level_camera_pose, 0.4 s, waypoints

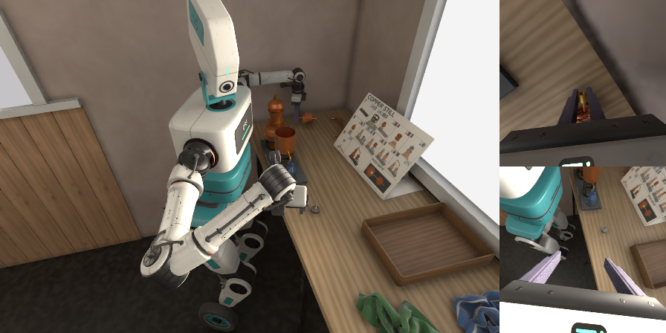R 49 646 607, 7 85 52, 99 0 -13, 108. L 211 883 1513, 0 100 0, 26 0 97, 21. Base. Camera 914, -4 62 78, 100 6 0
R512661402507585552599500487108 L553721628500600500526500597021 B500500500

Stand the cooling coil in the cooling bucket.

L551696597516593465522531593000
